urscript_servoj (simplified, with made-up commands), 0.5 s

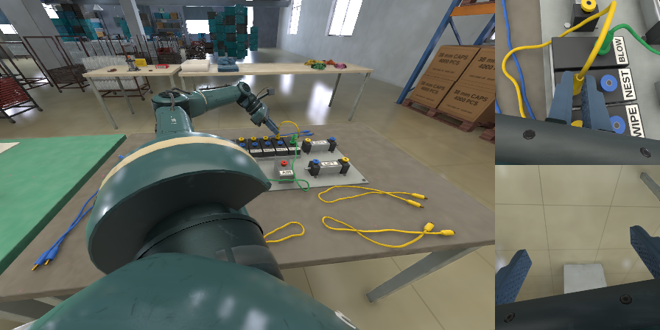R joints 118 93 -75 110 -82 112 -162, 334 -472 266, 34 1 -94, 0 100 0, 110. L joints 85 95 -89 66 136 -67 107, 417 625 92, 61 -38 -70, -53 -84 0, 11. Torso joints 261. Base. Head 68 39. Camera 61 78 420, 29 72 -63, 93 -38 0
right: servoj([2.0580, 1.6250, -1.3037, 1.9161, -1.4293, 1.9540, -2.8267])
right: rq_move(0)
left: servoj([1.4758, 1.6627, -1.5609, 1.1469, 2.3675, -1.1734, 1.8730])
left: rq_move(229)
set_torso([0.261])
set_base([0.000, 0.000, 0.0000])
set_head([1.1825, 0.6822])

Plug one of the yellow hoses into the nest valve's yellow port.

right: servoj([2.0584, 1.6112, -1.3024, 1.9140, -1.4300, 1.9590, -2.8166])
left: servoj([1.4445, 1.6315, -1.5955, 1.1160, 2.3850, -1.1533, 1.8514])
left: rq_move(255)
set_torso([0.260])
set_base([0.000, 0.000, -0.0003])
set_head([1.1798, 0.6822])
